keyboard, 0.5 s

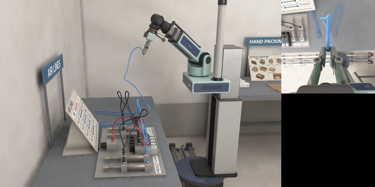R 26 288 1998, -37 93 -2, -6 0 100, 11. Base. Camera 1591, 0 28 96, 100 1 0

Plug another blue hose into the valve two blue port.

> r30 x11
